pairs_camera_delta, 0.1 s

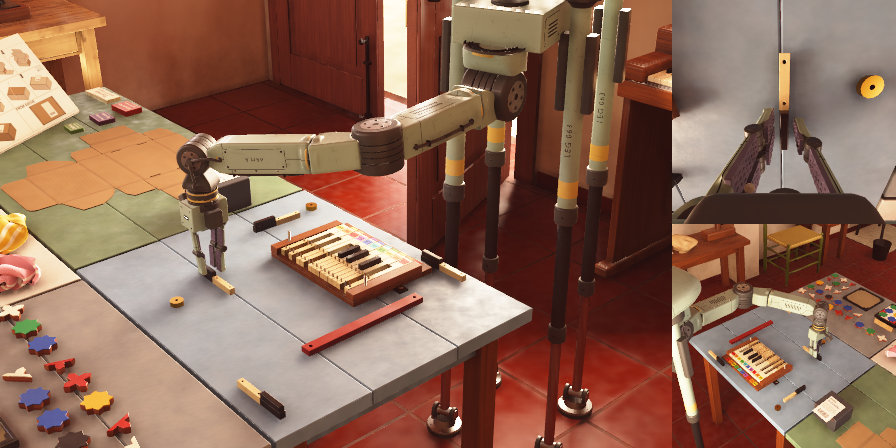R -264 82 2001, 3 89 45, -79 30 -54, 24. Base. Camera 999, -3 -89 -45

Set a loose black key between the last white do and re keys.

position x=+0 y=+4 z=+2 grip=-24 | base forward=+0 left=+0 turn_left=+0.0
